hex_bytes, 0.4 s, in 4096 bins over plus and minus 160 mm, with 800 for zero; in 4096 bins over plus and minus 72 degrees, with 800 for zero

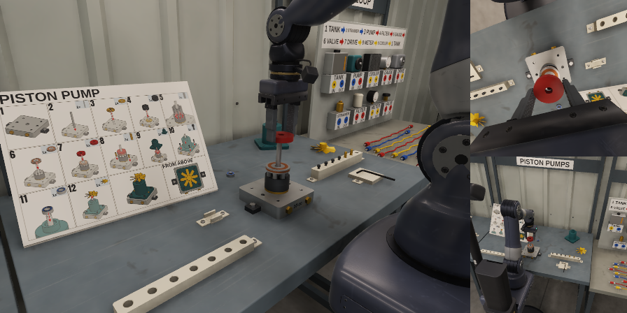R 106 183 656, 0 100 0, -75 0 -66, 56. Base. Camera 352, 0 34 94, 100 -1 0

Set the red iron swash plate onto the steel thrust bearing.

8008088727FA7F6800903800800800
